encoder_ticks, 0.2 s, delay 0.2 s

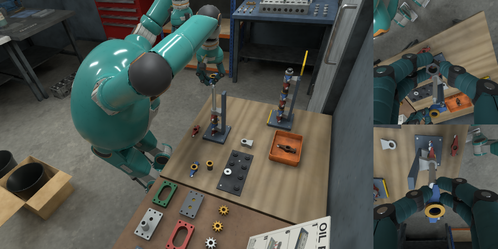R joints 148 70 -92 113 -52 82 85, 400 -97 304, -1 15 -99, -97 23 4, 5, tips 0 -12 145, 12 9 146, -12 11 147. L joints 155 60 -79 114 -41 94 131, 295 58 371, -2 0 -100, 76 65 -1, 7, tips 0 12 145, 12 -12 145, -12 -13 147. Torso joints 405. Base. Camera 431 -844 780, -14 72 -68, 99 9 -10
3727,2845,999,3335,1460,2980,3013,5,0,-12,145,12,9,146,-12,11,147,3817,2734,1151,3350,1579,3119,3536,7,0,12,145,12,-12,145,-12,-13,147,405,0,0,2048

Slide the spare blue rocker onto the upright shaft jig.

3691,2854,993,3362,1440,2940,3006,0,0,13,131,12,-10,137,-12,-13,135,3817,2733,1151,3350,1579,3119,3537,0,0,6,142,12,-7,144,-12,-7,145,405,0,0,2048
